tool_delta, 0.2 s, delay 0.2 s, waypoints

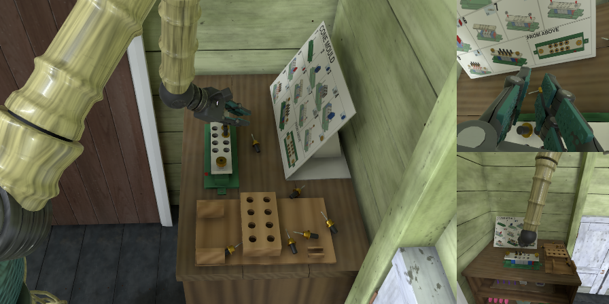R 33 878 927, 70 66 29, -15 53 -83, 18. Base. Camera 1852, 0 74 67, 100 0 0

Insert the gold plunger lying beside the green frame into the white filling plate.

R497491548461468551500 B500500500
